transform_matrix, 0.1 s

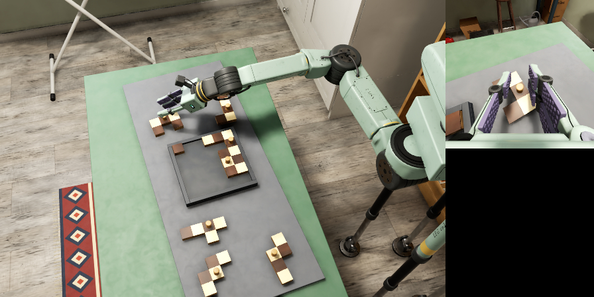R 880 -288 82, 80 -12 -58, -15 -99 0, 30. Base. Camera 736 594 1163, -2 -55 -83, -100 5 -1
matrix: 0.577 -0.149 0.803 0.880 -0.085 -0.989 -0.123 -0.288 0.812 0.002 -0.583 0.082; gripper: 0.030
base: 0.000 0.000 0.000

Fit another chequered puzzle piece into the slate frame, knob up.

matrix: 0.578 -0.149 0.802 0.879 -0.085 -0.989 -0.123 -0.288 0.812 0.003 -0.584 0.066
